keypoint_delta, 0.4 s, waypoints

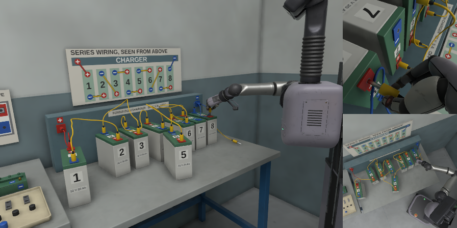R 213 292 1369, -13 61 79, -98 4 -19, 5, tips 14 25 104, 13 49 106, 6 38 52, -9 37 47. Base. Camera 503, -1 22 97, 100 4 0

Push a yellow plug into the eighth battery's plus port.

R500517500496500498506499500t500511497i502488496m500500500r500499500 B500500500
